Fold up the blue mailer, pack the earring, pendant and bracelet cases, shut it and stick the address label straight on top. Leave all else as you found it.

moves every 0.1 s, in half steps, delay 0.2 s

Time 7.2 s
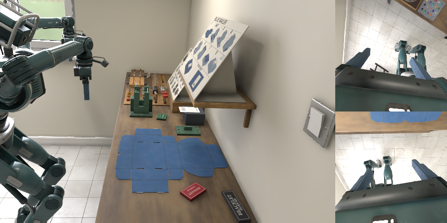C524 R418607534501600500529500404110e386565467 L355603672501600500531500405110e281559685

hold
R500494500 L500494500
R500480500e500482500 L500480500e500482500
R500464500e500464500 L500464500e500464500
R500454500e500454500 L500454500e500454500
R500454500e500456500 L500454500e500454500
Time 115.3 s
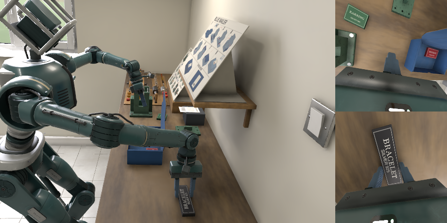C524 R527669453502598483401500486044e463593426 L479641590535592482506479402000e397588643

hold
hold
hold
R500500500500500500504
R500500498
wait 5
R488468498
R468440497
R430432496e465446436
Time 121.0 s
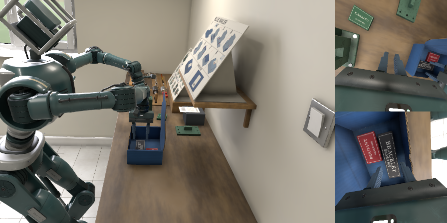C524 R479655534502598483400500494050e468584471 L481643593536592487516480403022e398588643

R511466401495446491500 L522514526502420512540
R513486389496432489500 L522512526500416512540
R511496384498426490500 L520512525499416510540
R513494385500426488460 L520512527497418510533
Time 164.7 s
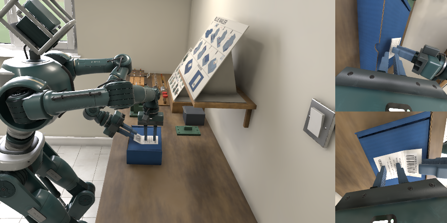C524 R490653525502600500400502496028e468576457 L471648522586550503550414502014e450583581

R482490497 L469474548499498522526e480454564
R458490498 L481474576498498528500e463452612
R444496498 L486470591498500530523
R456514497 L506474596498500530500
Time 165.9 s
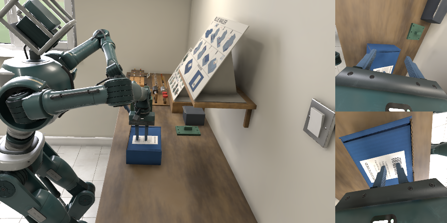C524 R481654525502600500400502496027e467573455 L472633564551586502586449504080e415561628

hold
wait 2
L502502502
hold
hold
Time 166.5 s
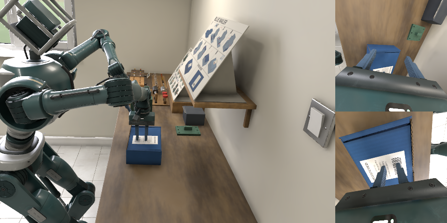C524 R481654525502600500400502496028e467573455 L472633564550586502586450504080e414562629

L502502500
hold
R500514500
R500496498
R501474496499500504540
R500450486500500502540
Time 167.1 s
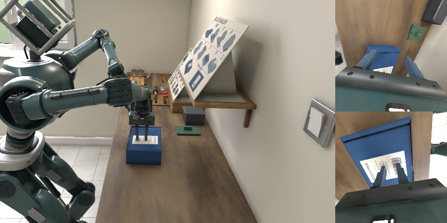C524 R481654525501600500400501496028e467573455 L472633564550586502586450504080e414562629

R499440469500500500540
R498444443502500500540
R500452419500500500532
R498464403e473476409
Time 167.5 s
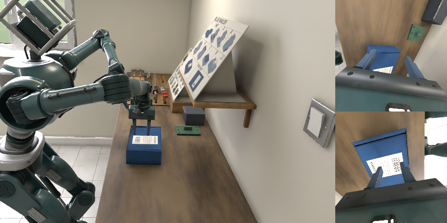C524 R481644520500600500400500496053e466569451 L472633565550586502586450504080e414562629

R497474398500500502500e468484406
R496480394e460494401
R497482396e455500406
R497484415
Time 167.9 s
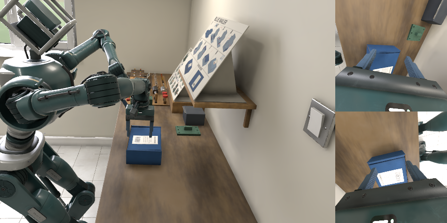C524 R480636499500600501400500496080e460564431 L472633565550586502586450504080e414561629

R497486437 L500500500
R499494465
hold
hold
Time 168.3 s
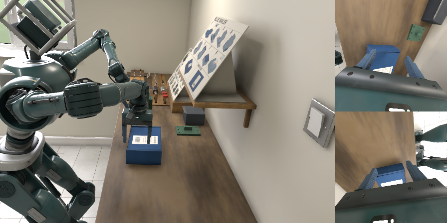C524 R480633483500600501400500496080e452565414 L472633564550586502586450504080e414562629

hold
hold
hold
hold
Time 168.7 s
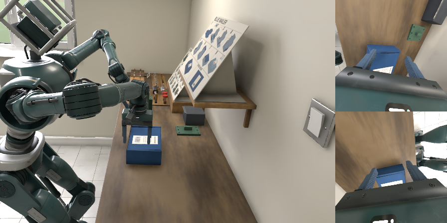C524 R480633482500600500400500496080e451565414 L472633564550586502586450504080e414562629

hold
hold
hold
hold
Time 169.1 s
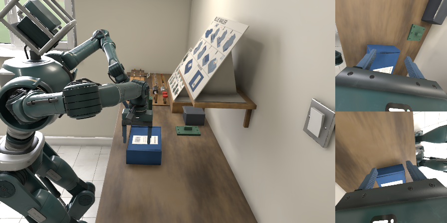C524 R480633482500600500400500496080e451565414 L472633564550586502586450504080e414562629

hold
hold
hold
hold
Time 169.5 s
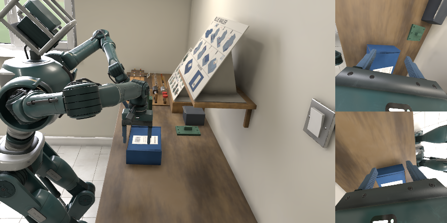C524 R480633482500600500400500496080e451565414 L472633564550586502586450504080e414562629

done
